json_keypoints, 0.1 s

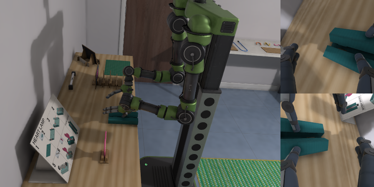R 431 -82 102, 56 53 -64, 79 -10 60, 126, tips 0 -73 146, 12 74 147, -12 74 147. L 441 14 84, 56 -45 -70, -83 -32 -46, 126, tips 0 75 145, 12 -74 147, -12 -74 147. Base. Camera 443 1379 1098, -10 -85 -53, -99 5 10
{"right": {"points": [364.1, -145.7, 178.7, 373.2, -74.1, 58.2, 488.6, -89.2, 146.5], "thumb": [0.0, -73.3, 146.0], "index": [11.5, 74.5, 146.8], "middle": [-11.5, 73.8, 147.1]}, "left": {"points": [373.6, 68.2, 167.5, 379.9, -8.7, 50.1, 501.1, 37.4, 117.4], "thumb": [0.0, 74.8, 145.0], "index": [11.5, -73.9, 147.0], "middle": [-11.5, -73.6, 146.9]}, "base": [0.0, 0.0, 0.000]}

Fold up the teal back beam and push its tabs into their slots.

{"right": {"points": [364.2, -146.7, 172.8, 374.8, -75.3, 52.3, 489.2, -90.7, 141.7], "thumb": [0.0, -74.5, 145.5], "index": [11.5, 74.4, 146.9], "middle": [-11.5, 73.7, 147.2]}, "left": {"points": [366.9, 65.8, 154.9, 376.0, -8.3, 35.9, 495.6, 36.2, 107.0], "thumb": [0.0, 92.9, 135.8], "index": [11.5, -73.8, 147.0], "middle": [-11.5, -74.5, 147.0]}, "base": [0.0, 0.1, 0.000]}
